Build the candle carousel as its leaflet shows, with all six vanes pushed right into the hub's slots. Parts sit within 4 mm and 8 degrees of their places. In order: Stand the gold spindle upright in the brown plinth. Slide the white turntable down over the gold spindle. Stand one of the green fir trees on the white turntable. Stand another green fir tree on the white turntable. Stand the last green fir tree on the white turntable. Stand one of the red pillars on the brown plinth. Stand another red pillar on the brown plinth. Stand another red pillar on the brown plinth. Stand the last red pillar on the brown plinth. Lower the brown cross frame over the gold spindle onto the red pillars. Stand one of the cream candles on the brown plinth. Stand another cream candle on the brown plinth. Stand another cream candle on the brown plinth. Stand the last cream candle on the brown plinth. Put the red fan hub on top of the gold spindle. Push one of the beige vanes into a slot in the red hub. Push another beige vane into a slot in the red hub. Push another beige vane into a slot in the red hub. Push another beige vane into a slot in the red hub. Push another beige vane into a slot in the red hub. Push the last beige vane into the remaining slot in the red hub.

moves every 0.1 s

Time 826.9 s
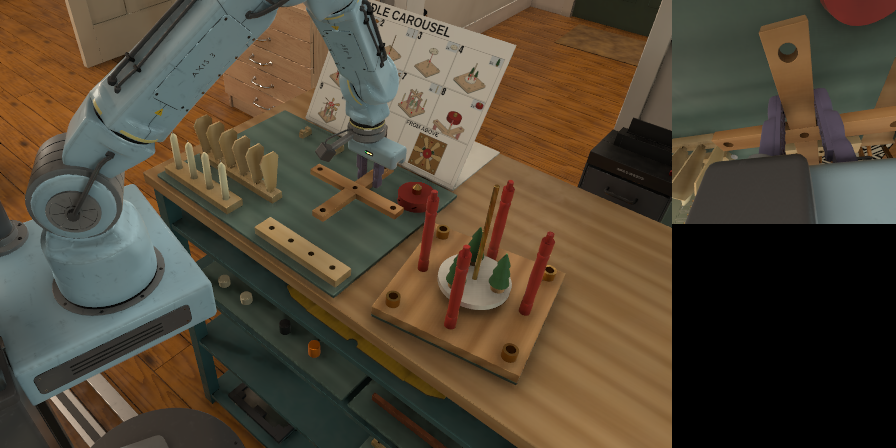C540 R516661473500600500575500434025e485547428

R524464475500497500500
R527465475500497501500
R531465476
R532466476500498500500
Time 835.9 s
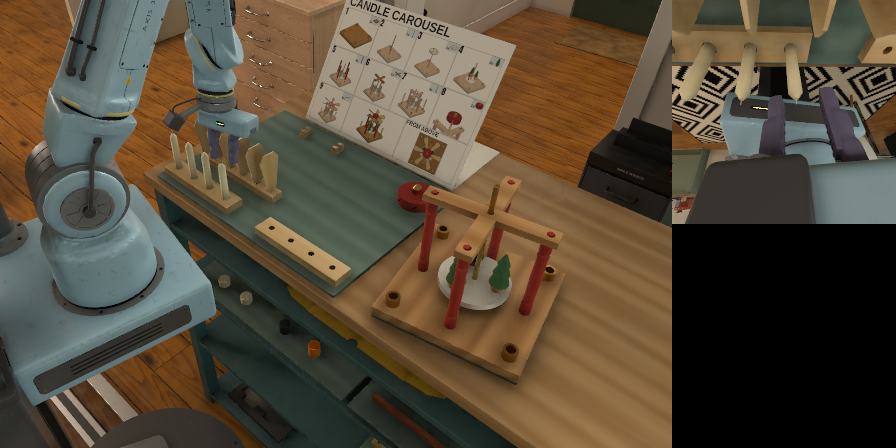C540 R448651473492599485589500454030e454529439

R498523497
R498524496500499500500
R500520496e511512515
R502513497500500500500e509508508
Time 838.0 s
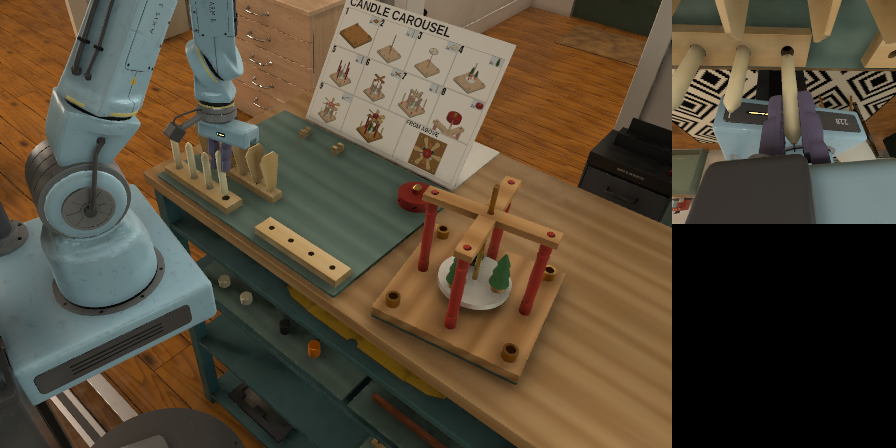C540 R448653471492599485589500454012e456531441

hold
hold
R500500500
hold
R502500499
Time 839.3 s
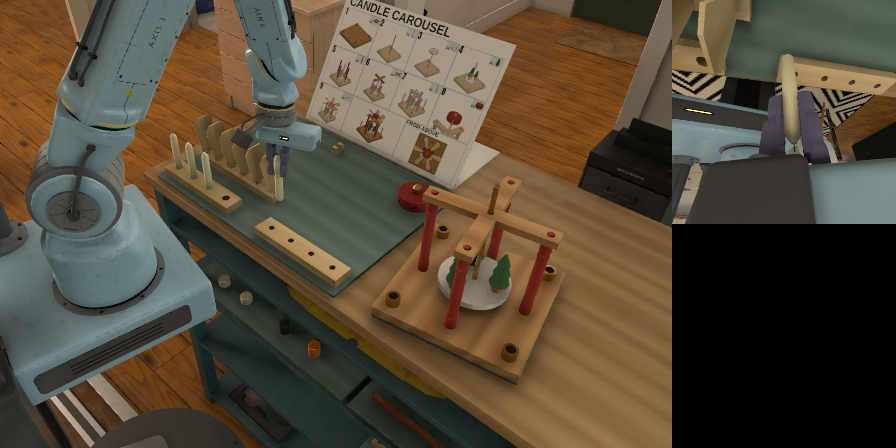C540 R478649460495599484595500470012e465531425

R553495488500491500500
R553495489500491500500e521511483
R553495491500491499500
R553495491500491499500
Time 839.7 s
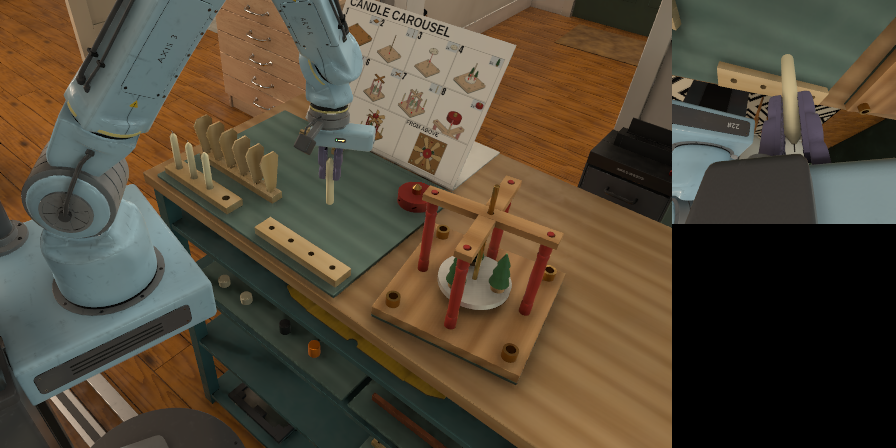C540 R502647455497599483599500483012e473535418

R553496492500491500500
R554496493500491500500
R554495494500491500500
R553495494500491499500
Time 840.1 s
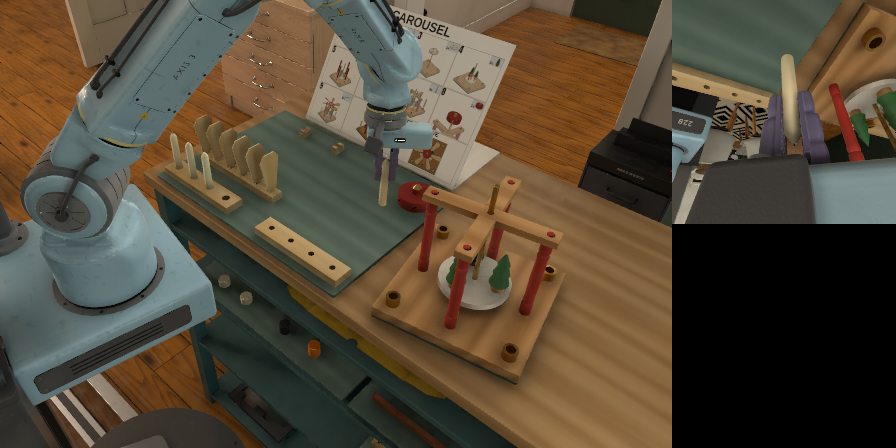C540 R525645451499599483600500497012e482542414

R553496493500491499500
R554496494500490500500
R554496494500490500500
R553497492500490499500
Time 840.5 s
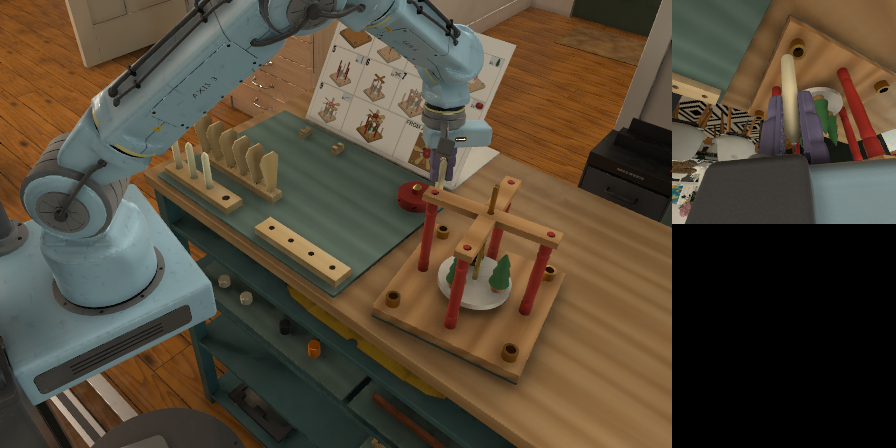C540 R549642448501599483599500511012e492552413

R553498489500490499500
R553498487500490500500
R551500483500489500500e522534497
R548503477500489499500
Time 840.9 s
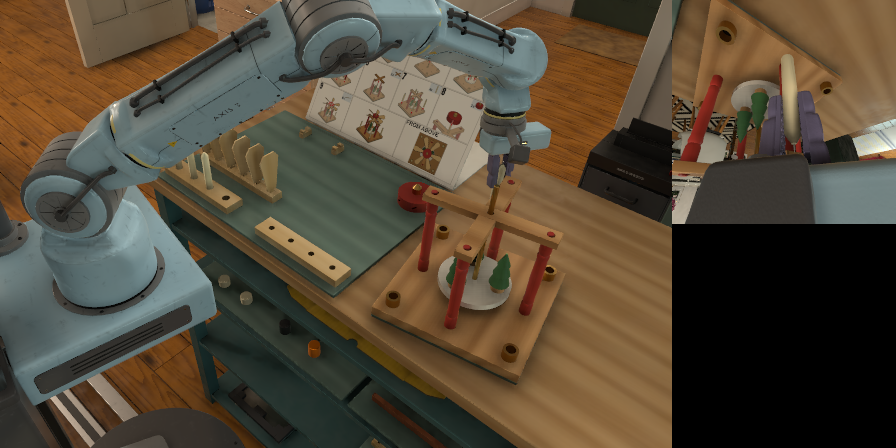C540 R571642442504599484596500527012e501565413

R543506468500489499500
R536508465500490500500
R528512460500491500500
R520515460500492499500
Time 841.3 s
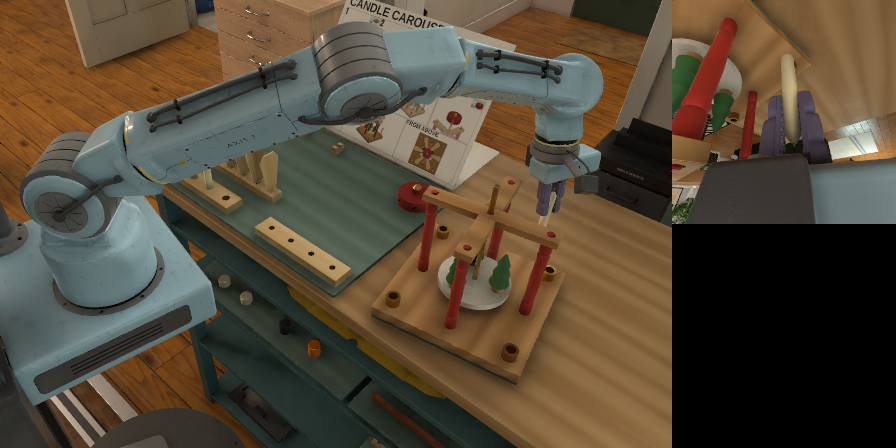C540 R588645426506599485591500541012e508579409

R510514471500494499500
R504512484
R502508494500499500500
hold
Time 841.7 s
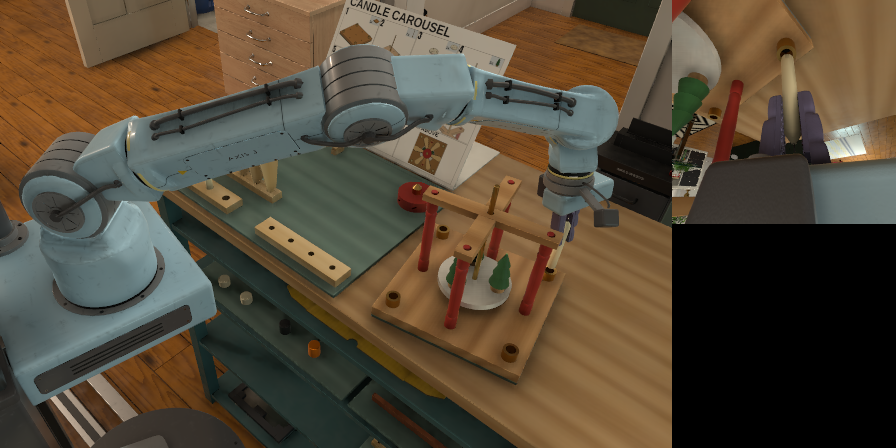C540 R590650418508599485589500546012e510582404

hold
hold
R499502500
R499503500
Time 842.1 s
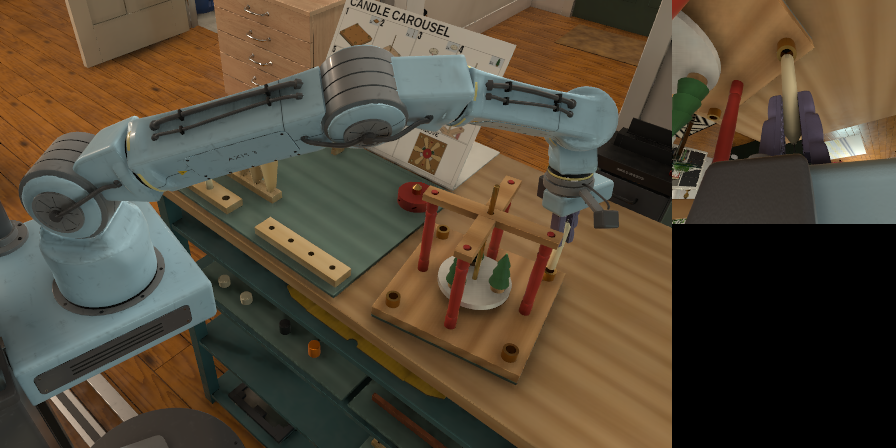C540 R590651418508599485589500546012e510582404

R500504500
R500505501
R500507501
R500508500
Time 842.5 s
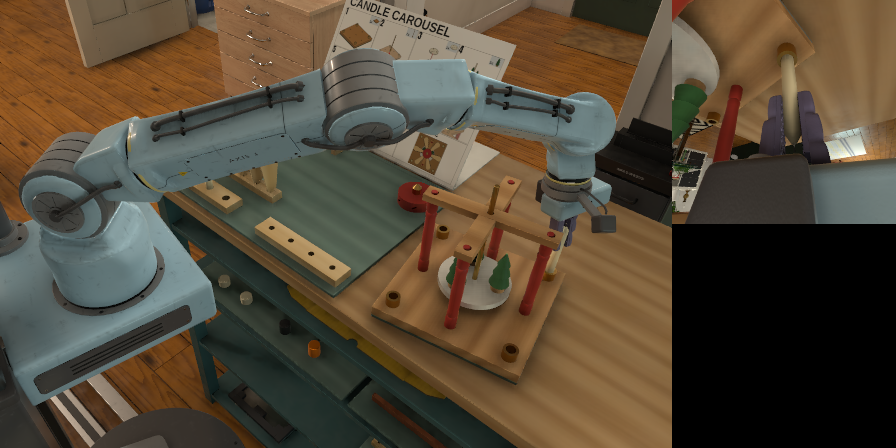C540 R590654418508599485589500546012e510583404

R500509500
R499509500
R500506500
R500502500500499500500
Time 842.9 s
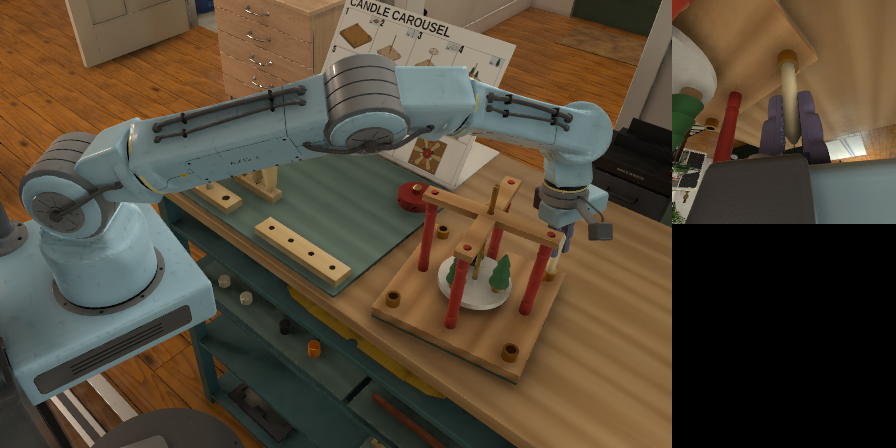C540 R590656418508599485589500546012e510584404

hold
hold
R500501500500500500511
hold
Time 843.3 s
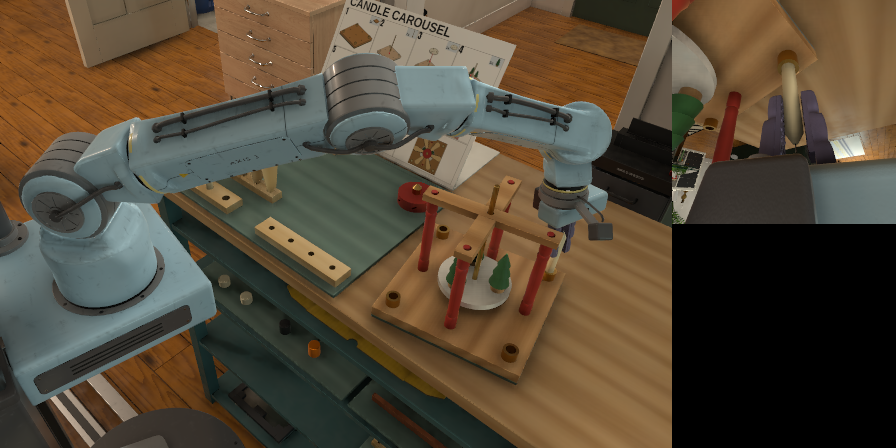C540 R590657418508599485589500547015e510584404

hold
hold
R500497500
R498488501
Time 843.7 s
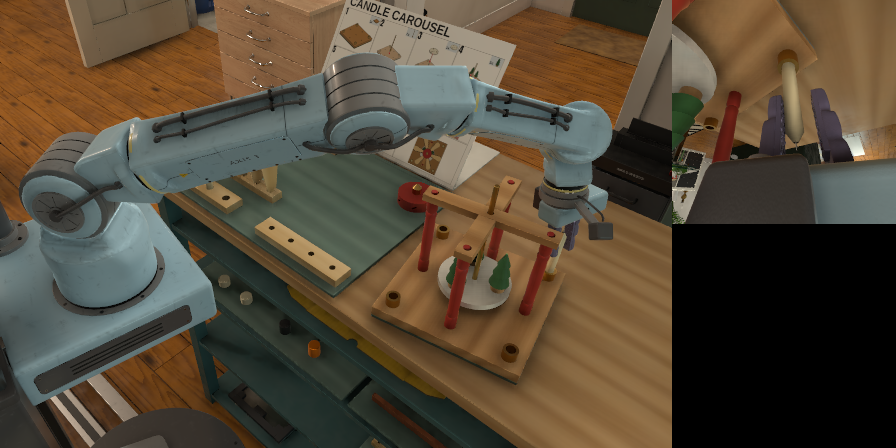C540 R590656418508599485589500547023e510584404

R495476502500500500507
R494464505e492480499
R493457508
R486455511500501500500
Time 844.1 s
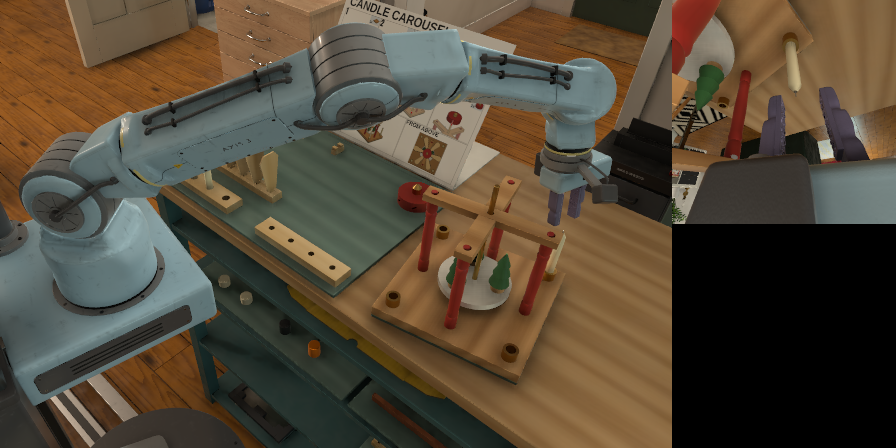C540 R587639421508599485589499546030e507575404

R475458514
R465466516500502500500
R457475518500504500500
R452487518500505501500
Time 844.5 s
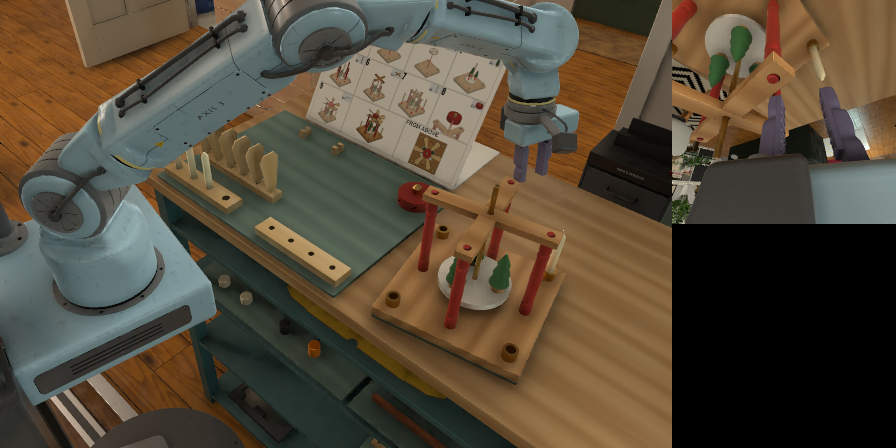C540 R573627427508598485590499544030e496557404

R450495518500505501500
R449501518500506501500e474471498
R449505519500506500500e476476500
R449508519500507500500
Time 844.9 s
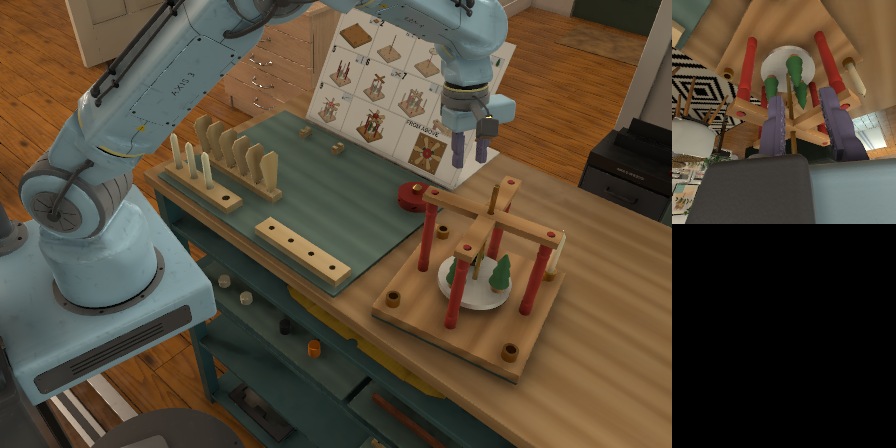C540 R551626436507598484593499536030e484544404

R450509518500507500500
R451511518500507501500
R450512518500507501500
R451512519500506500500
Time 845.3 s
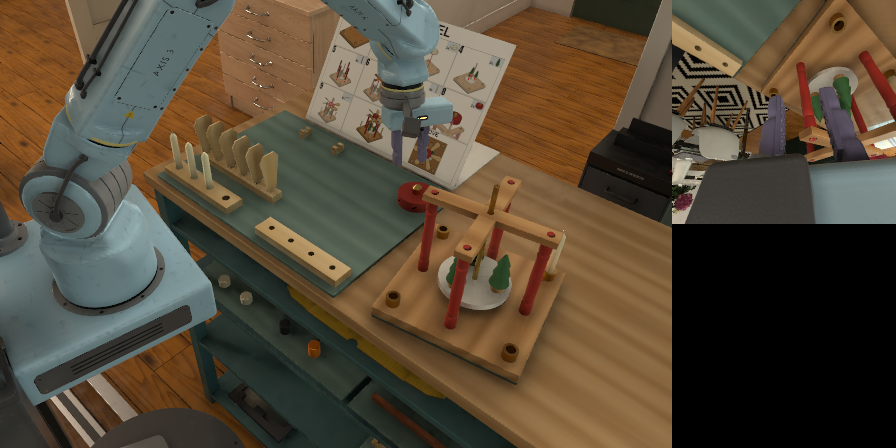C540 R526632445505598483597499525030e475536408

R451511519501506500500
R450511519501506501500
R450510519500505501500e487492511
R452509519500505500500
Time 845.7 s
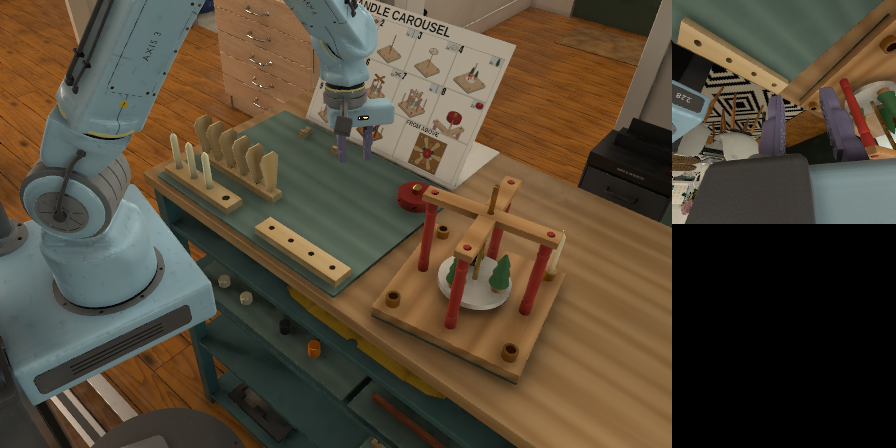C540 R504637454503599483599500516030e468531414

R451509519500505500500
R451508520500504500500
R450508520500503501500
R450507520500503501500
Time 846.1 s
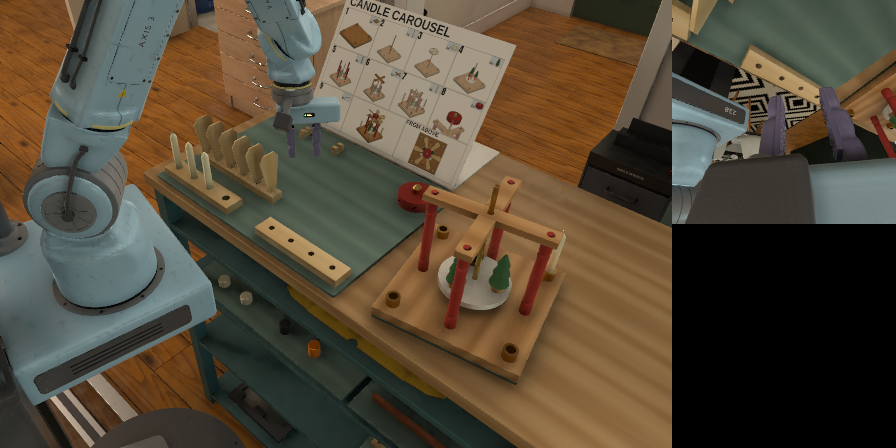C540 R482640463502599483599500511030e461528421

R451506520500503500500
R450506520500503500500
R451506520e492500520
R450506520500502500500e492502521
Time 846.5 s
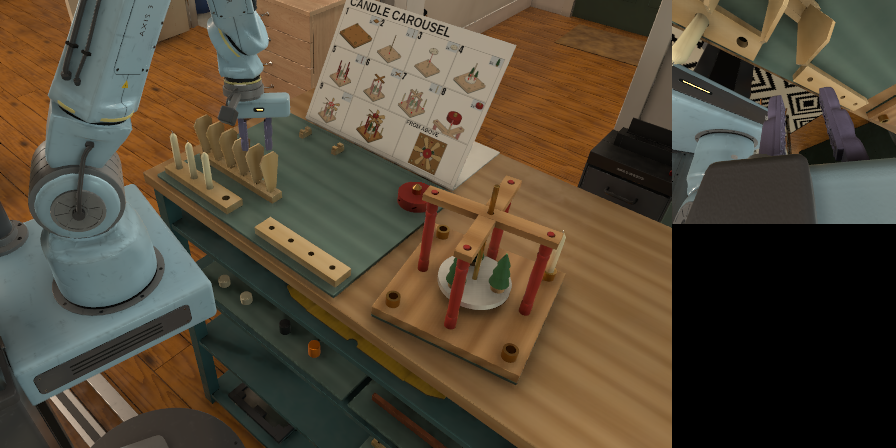C540 R460643472502599483600499507030e456528430

R451506520
R453507519500501501500
R457508516500501501500
R468509511
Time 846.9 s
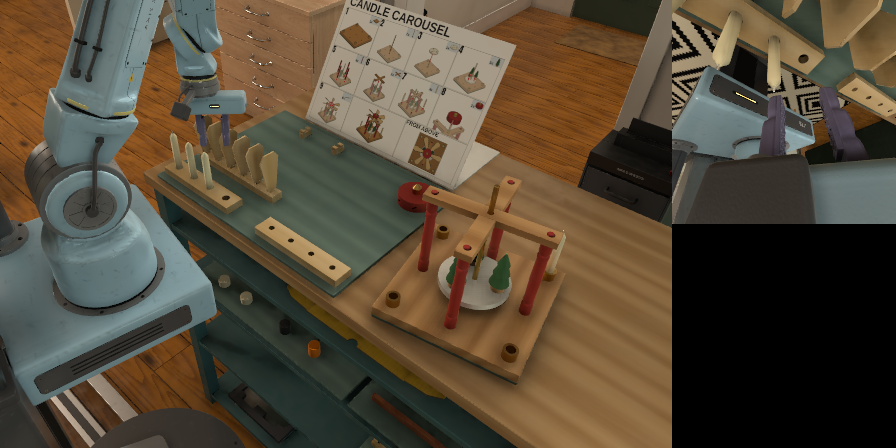C540 R440646479501598483600500505030e452529441

R481508506
R492505503
hold
hold
hold
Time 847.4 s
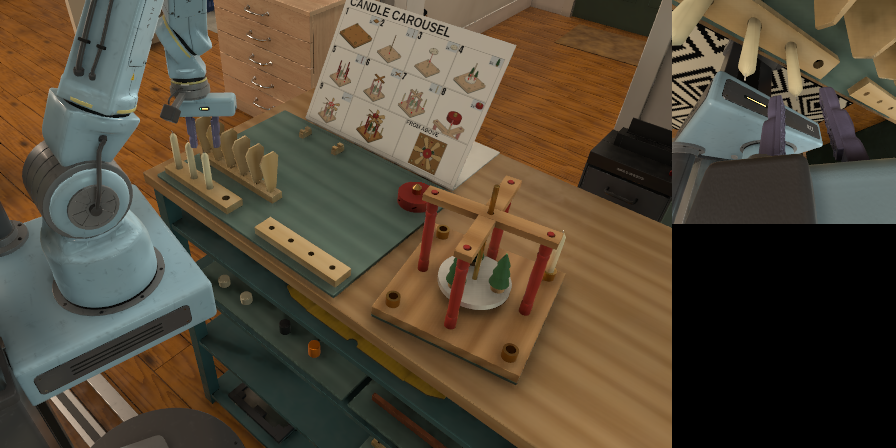C540 R437648480501599483600500505030e451531445

R500509499
R500518497
R501523496
R501524495
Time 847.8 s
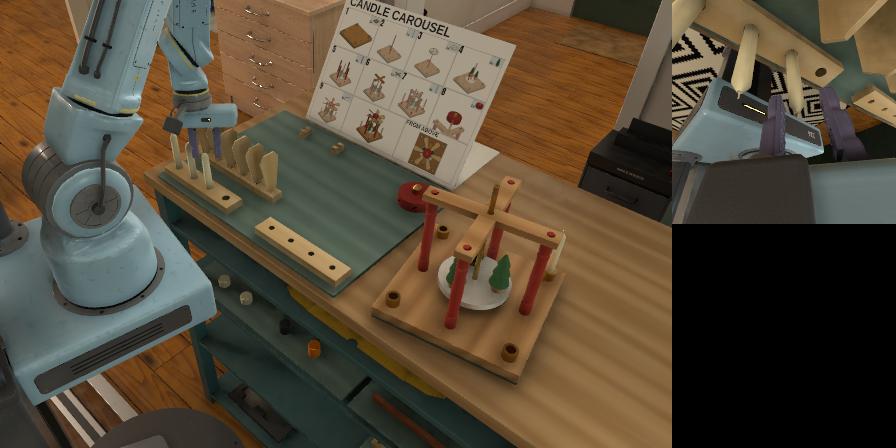C540 R437655480501599483600500505030e453534451

R502519496
R503512498
R502505499
hold
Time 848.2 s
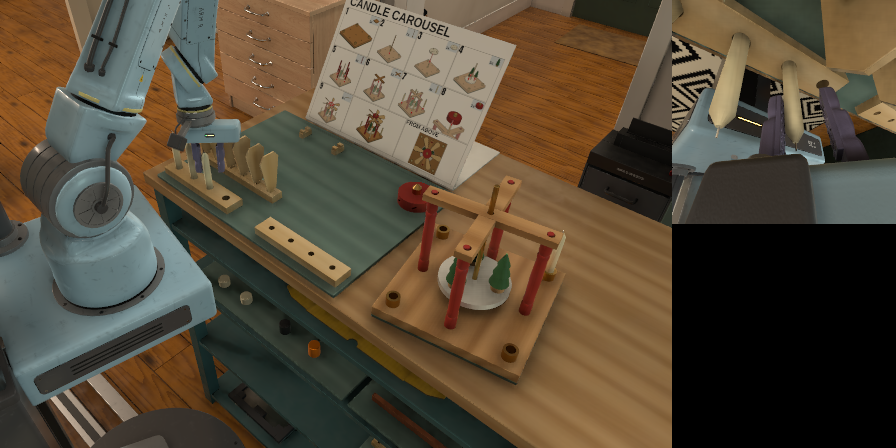C540 R438661478501599483600500505030e455537455

hold
R500500500500501500470
hold
R500500500500500500500
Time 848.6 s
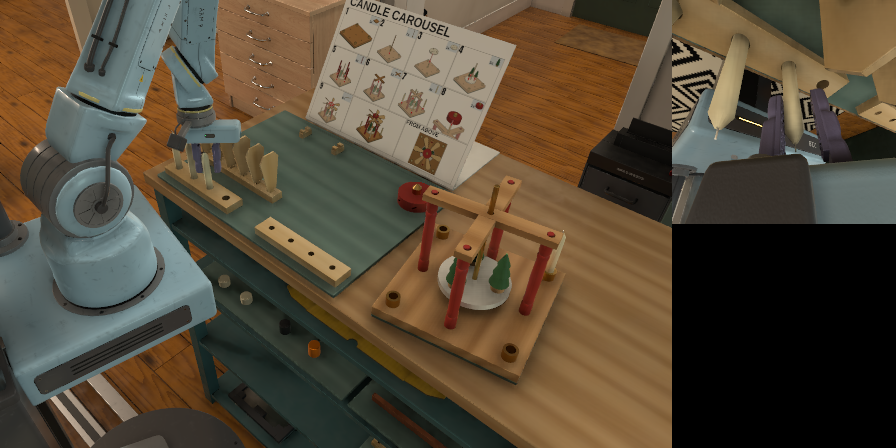C540 R438661478501599483600500504017e455537455

hold
hold
hold
R500499500
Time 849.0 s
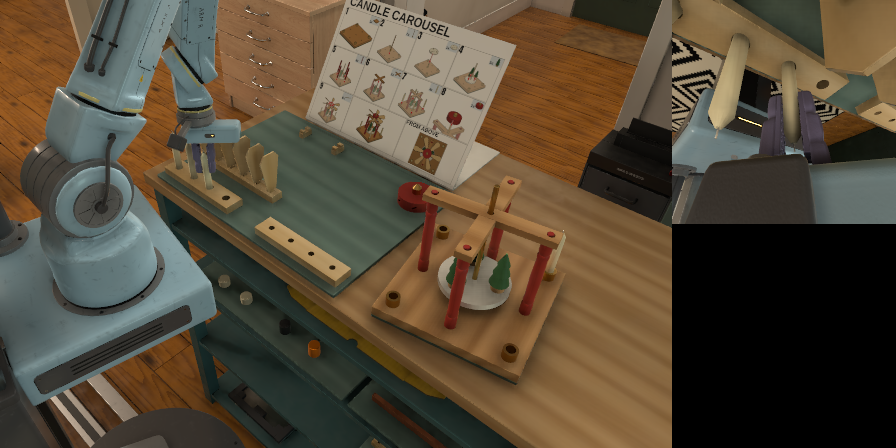C540 R438661478501599483600500504012e455537455

R500494500
R500489500
R500485500
R500484501
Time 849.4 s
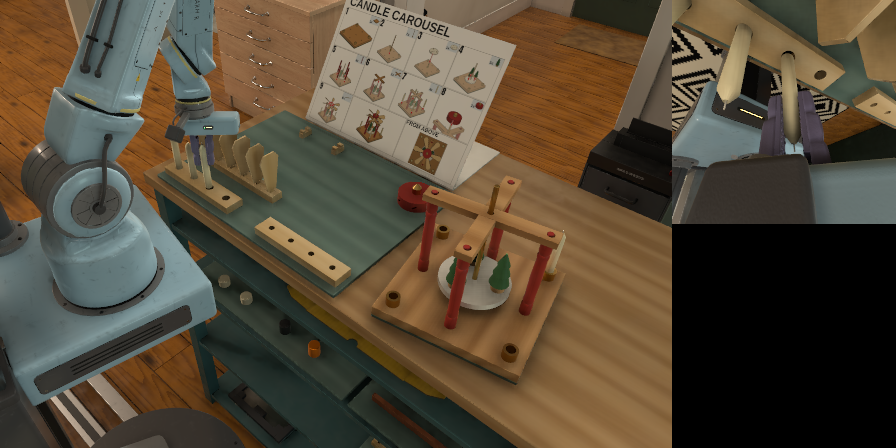C540 R438656478501599483600500504012e454535451

R501486500
R500491500
R500496500
hold
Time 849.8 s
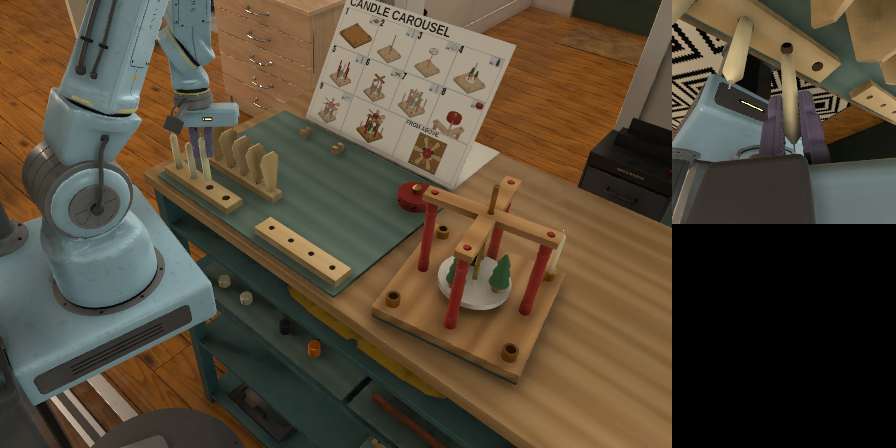C540 R438652478501599483600500504012e452532447

R500500500
hold
R501499500
R509496497
R518493492500501500500
R529490484
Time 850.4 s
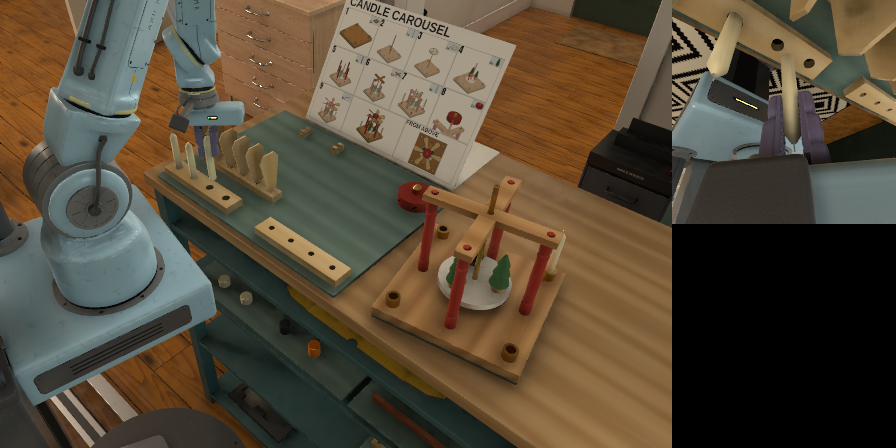C540 R442651477501599483600500504012e453531444

R537489478500501500500e508492468
R541491471500502500500e508492466
R542493467e505493467
R540495465
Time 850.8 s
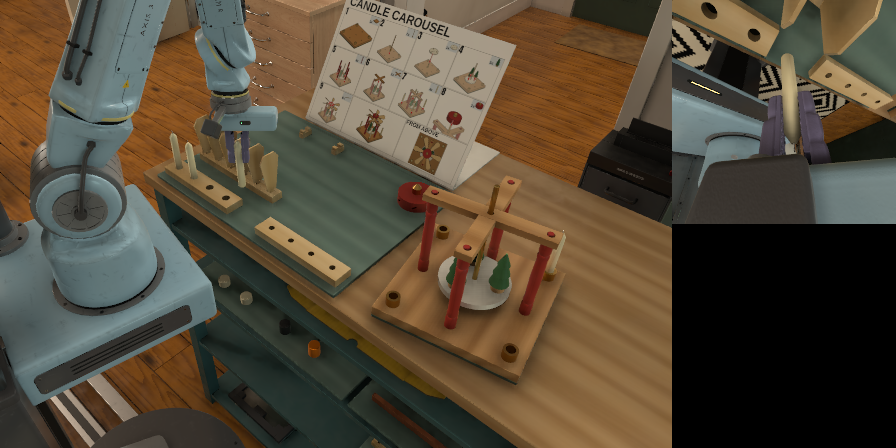C540 R460646465500599483600500502012e456527430

R540495463
R538496462500501500500
R537496461
R536496461
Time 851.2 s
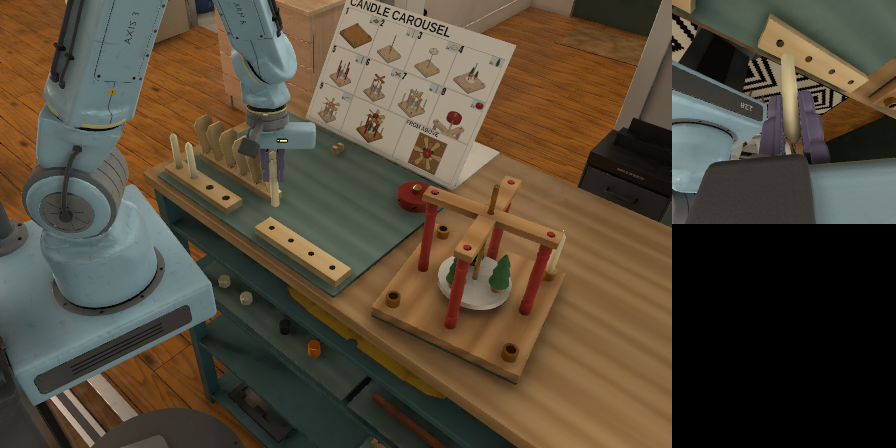C540 R477645448500599483600500501012e457526417

R536496460500501499500
R535496460
R534495459
R534495459e506503476
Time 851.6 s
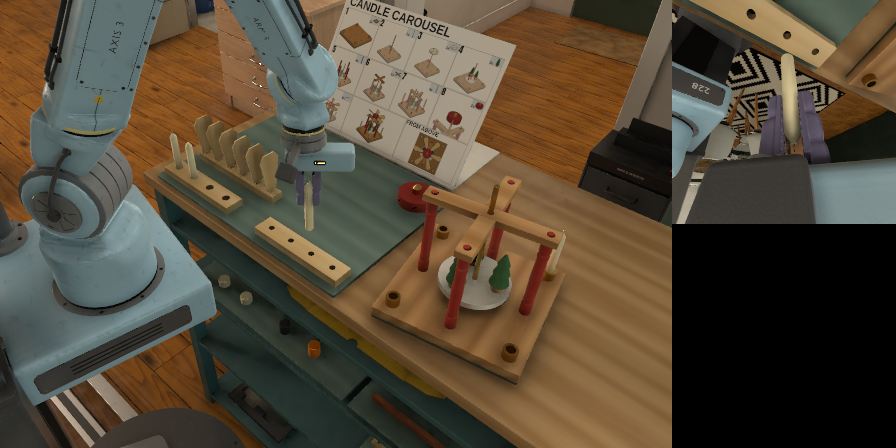C540 R492643430500599483600500500012e457526407

R534495459499501500500e507504475
R535495458
R534495459
R534494459500501500500
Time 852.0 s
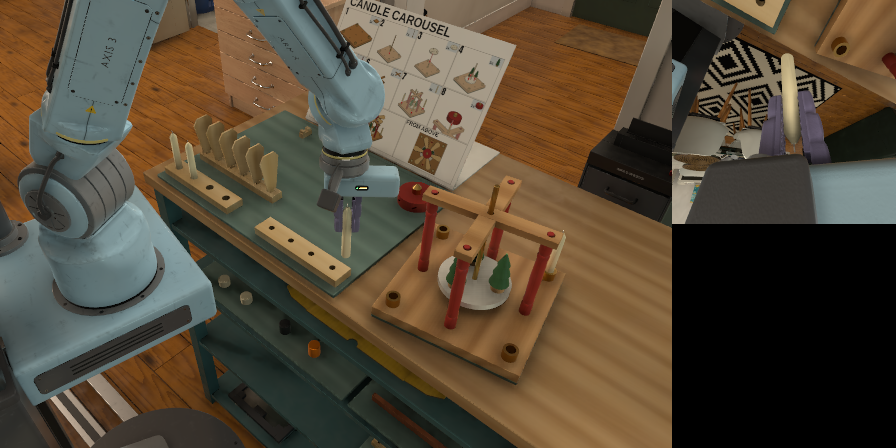C540 R507640411500598483600500499012e460528396

R535495460
R537495461
R538495462
R540496464500501499500
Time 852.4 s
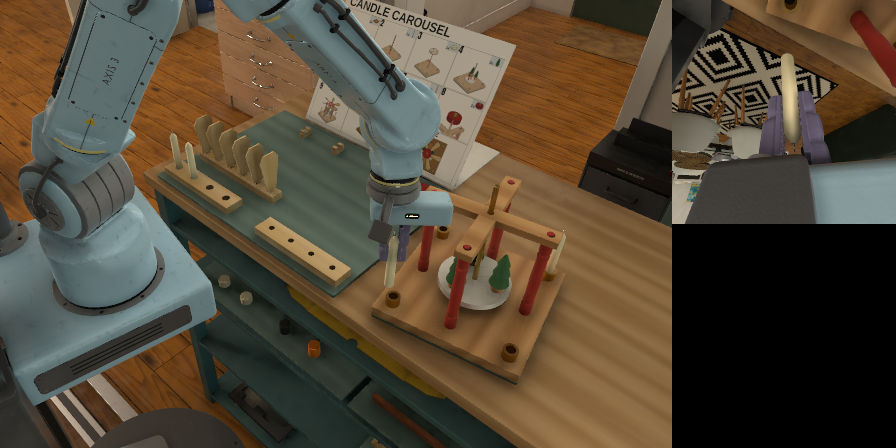C540 R523638394499599483600500498012e465532387

R543498466
R546500470e525523481
R548503475499501500500
R549509483
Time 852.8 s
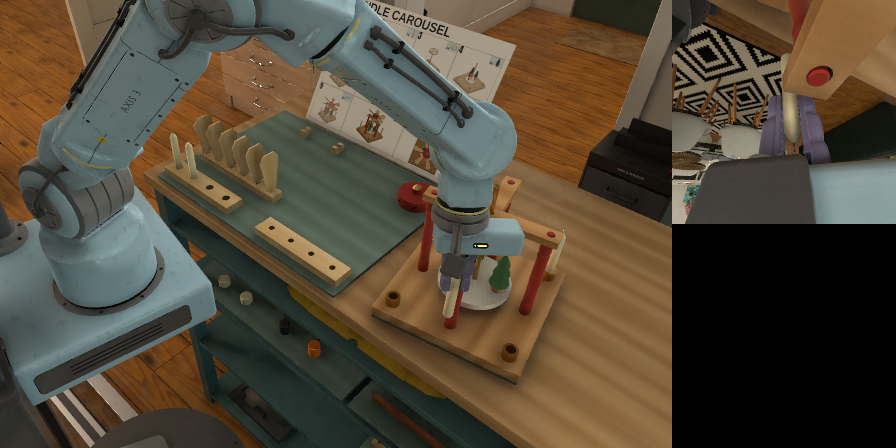C540 R543638380499599483600500496012e476542380

R549515491
R544522497
R537526502
R523522504
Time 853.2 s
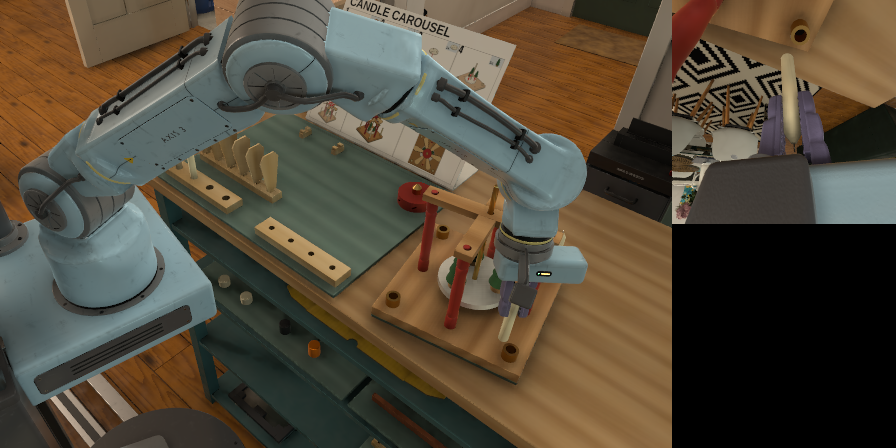C540 R560645377499598483600500496012e491557379

R511516503
R503508502
hold
hold
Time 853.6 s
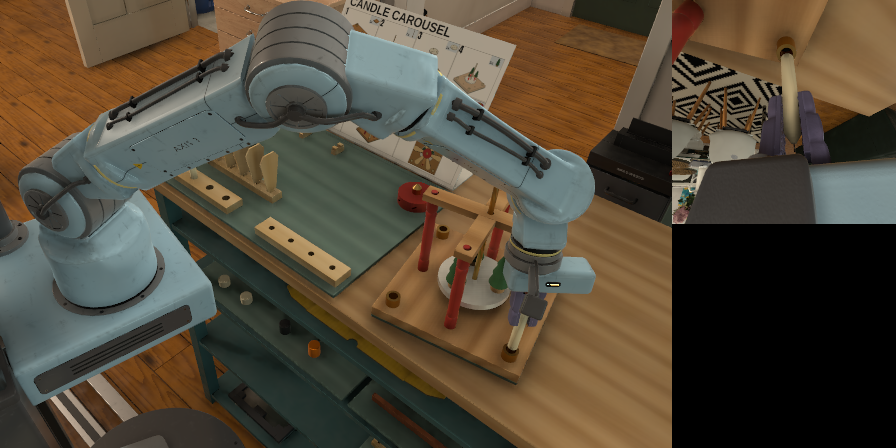C540 R565651378499598483600500496012e494561380

hold
R500501500
R500503500
R500505500
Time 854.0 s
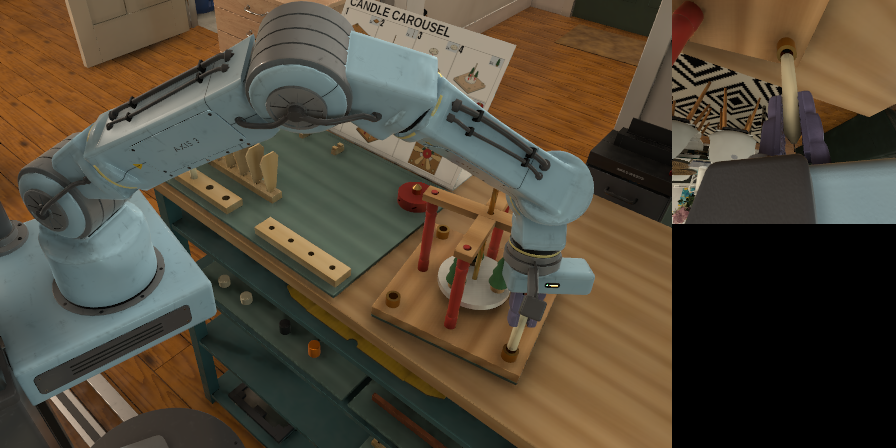C540 R565651378500598483600500496012e494561380

R500506501
R500507501
R500508500
R500508500
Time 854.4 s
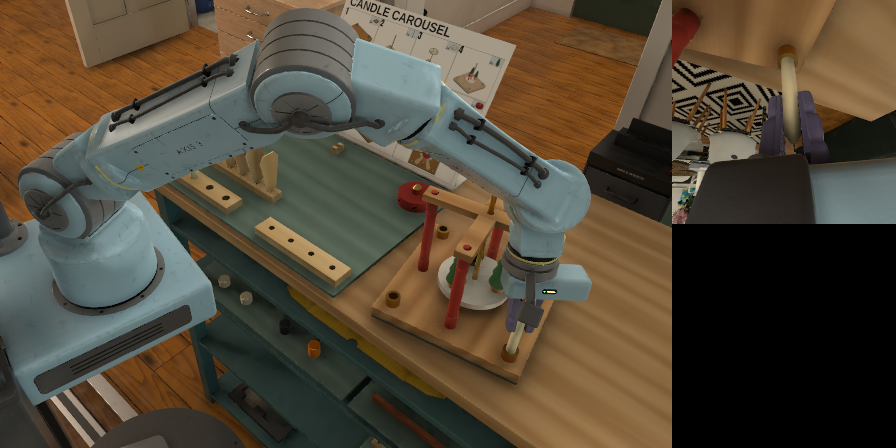C540 R565655378499598483600500496012e495563380

R500508500
R500506500
hold
hold
R500501500501500500510
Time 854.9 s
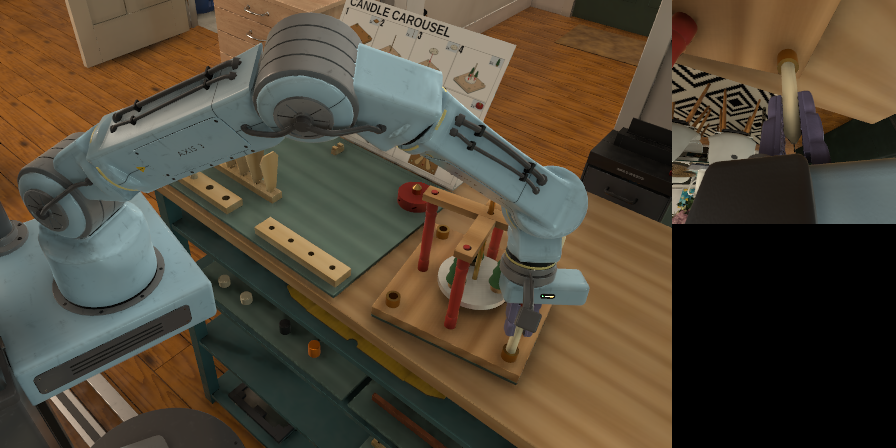C540 R565657378500598483600500496012e496564379

hold
hold
hold
R499494501
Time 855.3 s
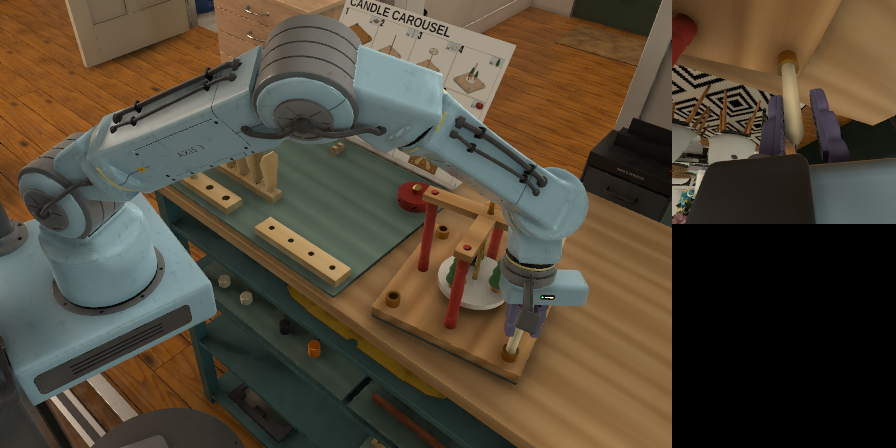C540 R565657378500599483600500496022e496564379

R498483503
R498472505499500500507
R498463508
R496458513500502500500e486479506
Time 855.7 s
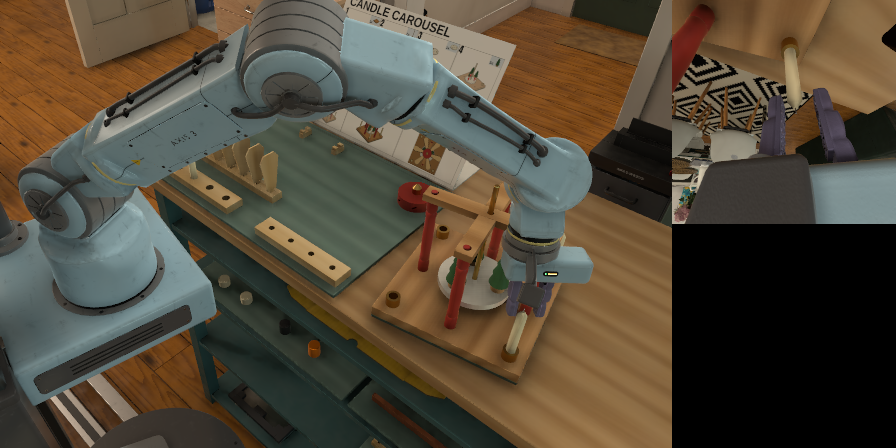C540 R564646380500598483600500496029e492558382

R490457518501505500500
R482462524502508500500
R476470531502510499500
R471478534502512499500
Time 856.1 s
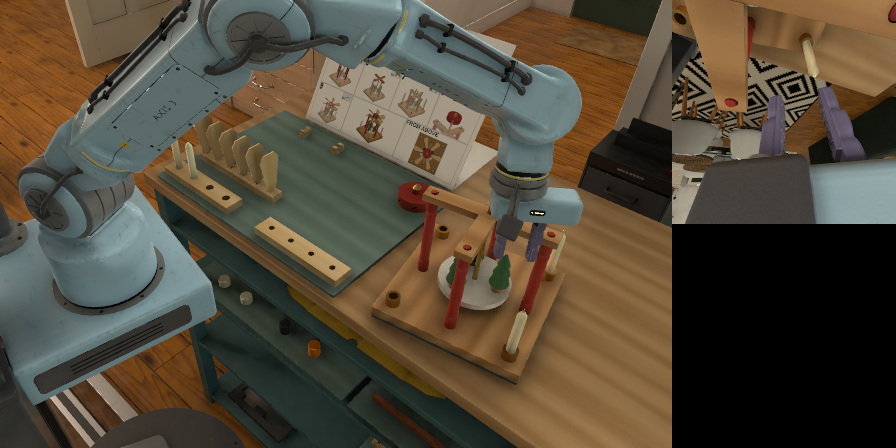C540 R557629391499599485599499485029e483546386

R467484536502512499500
R464490536502512499500
R463495535502512499500
R462498535502512500500
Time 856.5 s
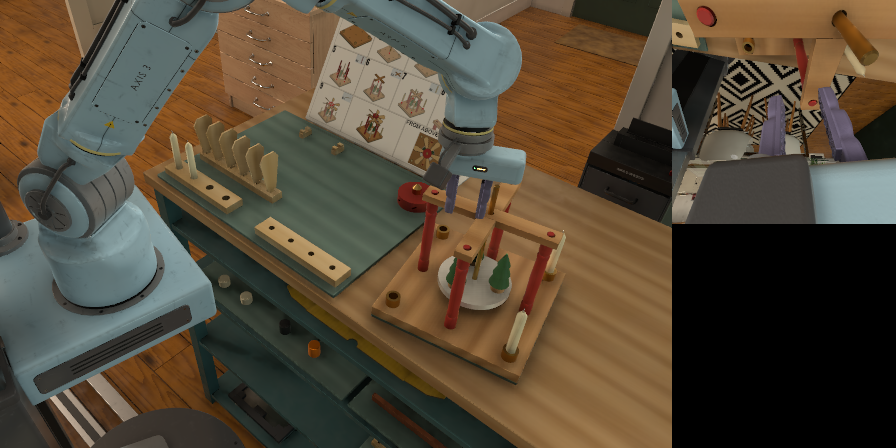C540 R541624407499599488594497467029e472535394

R462500535502511500500
R461503535502510499500e479486512
R461504533502509499500
R461505531502509500500
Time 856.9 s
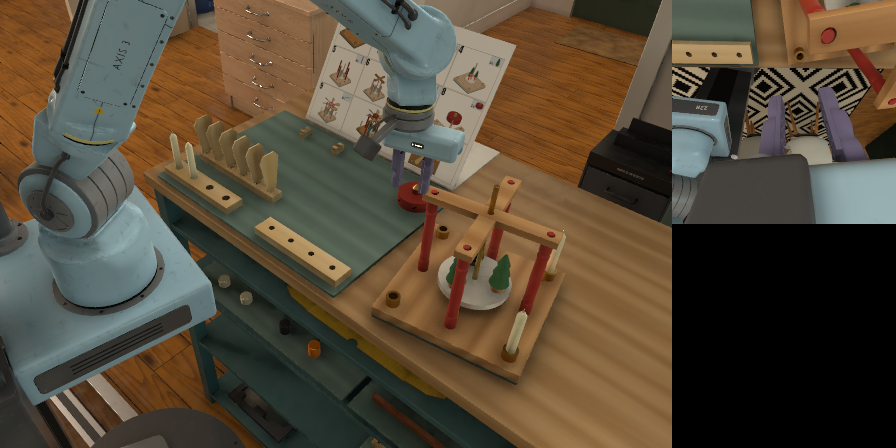C540 R526625420498600491589497454029e463529400

R460506532501509500500
R460506531501508499500
R459507531502507499500
R459507531502507500500
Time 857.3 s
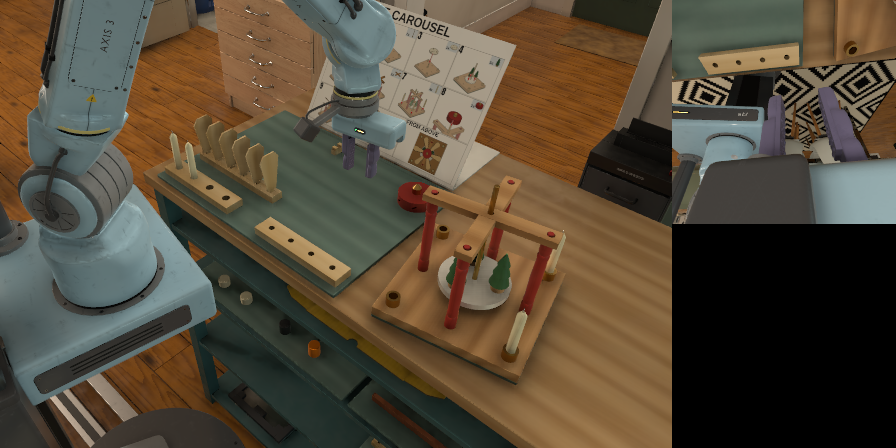C540 R506628436499600494581497442029e454524407

R460507530501507500500
R459508530501507500500
R458508530501507500500
R459508529501506499500
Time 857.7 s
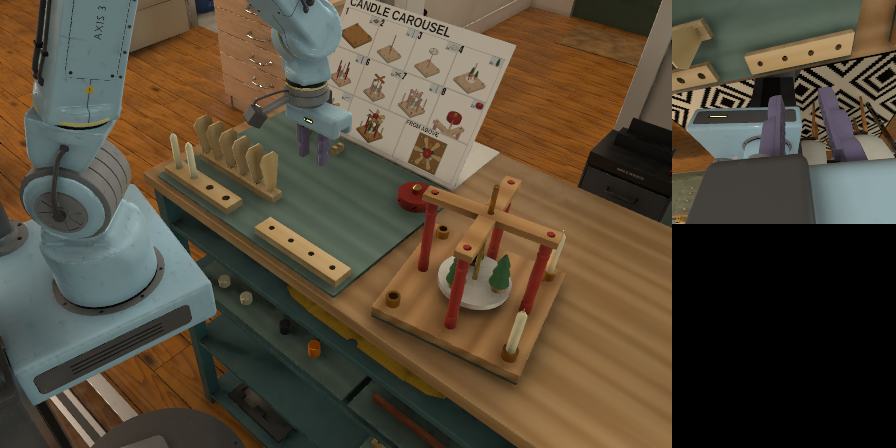C540 R488631450498600495574498433029e448522414

R459508529501506499500
R458508529501506500500
R459509529501506500500
R459509529502506500500e497501514
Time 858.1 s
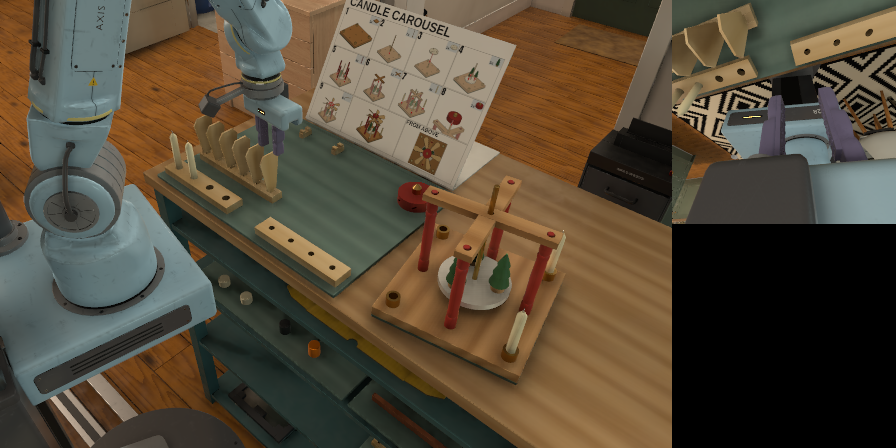C540 R470635463499600497568498427029e443521421

R459509528502505500500
R459509528501505500500
R458509529501505500500
R458510528501506500500
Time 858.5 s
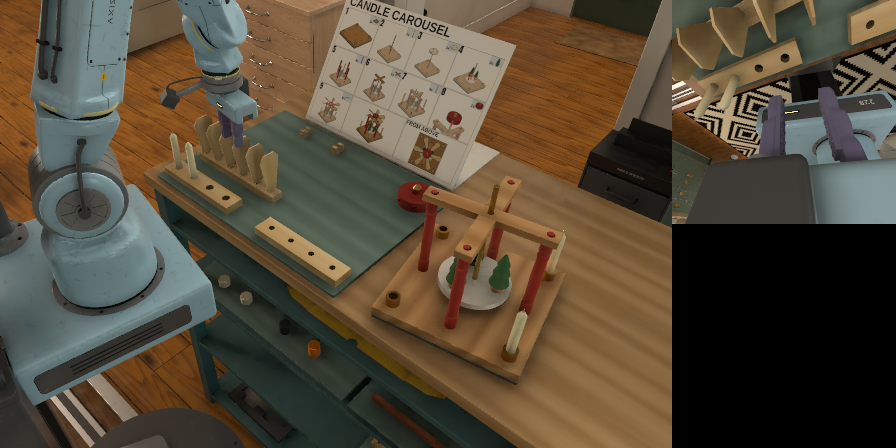C540 R454639474499600498563499422029e442522429

R459511527501506500500
R460513527501505499500
R464513523501504499500
R471513518501503500500
